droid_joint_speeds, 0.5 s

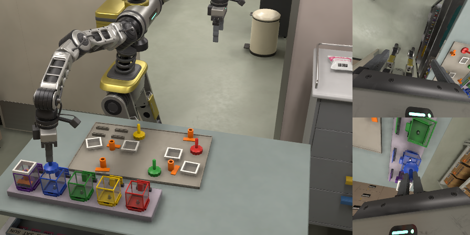R joints 39 115 -90 38 -45 77 -110, -5 -797 168, -9 -6 -99, 50 -87 0, 11. L joints 121 3 -95 78 -59 94 -106, 400 -53 307, 0 0 -100, 0 -100 0, 110. Torso joints 458. Base. Camera 676 -1867 1123, -20 80 -56, 97 24 0

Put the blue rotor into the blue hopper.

[0.20, -0.11, -0.32, 0.04, 0.06, -0.21, 0.01, 0.93, 0.00, 0.00, 0.00, 0.00, 0.00, 0.00, 0.00, 0.00, 0.000, 0.000, 0.000, 0.000]
